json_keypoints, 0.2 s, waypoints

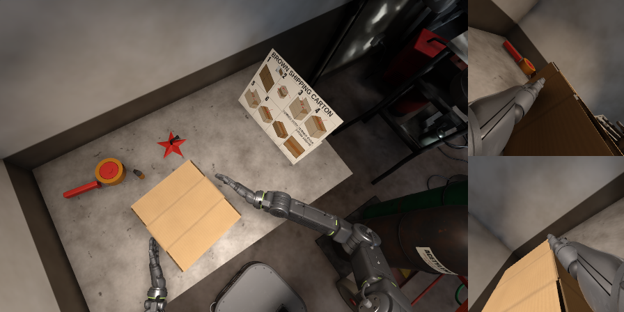R 546 -183 967, 38 90 -19, 91 -41 -10, 23, tips 46 87 62, 23 120 81, 3 126 89, -15 122 81, -33 103 72. L 542 62 881, 7 -100 3, -99 -7 15, 25, tips 47 -87 63, 22 -121 82, 4 -129 86, -15 -121 82, -33 -103 71. Base. Camera 457 -52 1821, 19 -30 -94, -71 -70 8
{"right": {"points": [500.3, -291.9, 990.7, 526.3, -174.6, 969.7, 565.7, -192.2, 965.2], "thumb": [46.3, 87.0, 62.2], "index": [22.7, 120.1, 81.3], "middle": [3.4, 126.0, 89.3], "ring": [-14.8, 121.7, 81.4], "little": [-33.4, 102.8, 71.5]}, "left": {"points": [533.3, 182.0, 877.2, 520.1, 60.8, 884.2, 564.3, 63.9, 877.4], "thumb": [46.7, -87.2, 62.6], "index": [22.3, -120.5, 81.6], "middle": [4.0, -128.9, 85.9], "ring": [-14.8, -121.5, 81.9], "little": [-33.3, -103.5, 71.3]}, "base": [0.0, 0.0, 0.000]}

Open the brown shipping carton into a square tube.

{"right": {"points": [497.3, -309.9, 980.8, 523.0, -191.3, 968.4, 563.1, -208.4, 964.8], "thumb": [46.2, 87.0, 62.2], "index": [22.7, 120.1, 81.2], "middle": [3.4, 129.2, 85.2]}, "left": {"points": [534.1, 187.8, 877.0, 514.0, 67.4, 881.2, 558.7, 68.2, 879.0], "thumb": [47.0, -87.7, 62.9], "index": [22.8, -120.9, 80.8], "middle": [4.1, -128.9, 85.8]}, "base": [0.1, -0.1, 0.000]}
